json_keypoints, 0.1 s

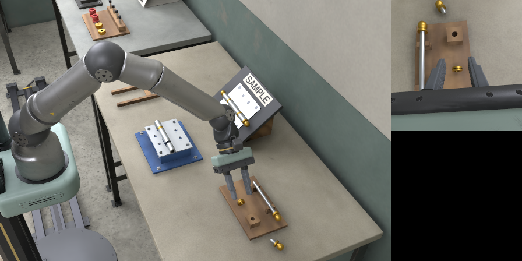R 557 -374 59, 1 -68 -73, -100 -1 0, 36. Base. Camera 133 -1073 1037, 28 68 -68, 93 -37 1
{"arm": {"points": [556.1, -292.7, 147.3, 585.0, -373.9, 59.2, 529.1, -374.7, 59.3]}, "base": [0.0, 0.0, 0.000]}

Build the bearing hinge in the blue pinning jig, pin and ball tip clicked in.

{"arm": {"points": [557.0, -294.0, 127.9, 586.5, -375.4, 40.2, 530.5, -376.4, 40.2]}, "base": [0.1, 0.2, 0.000]}
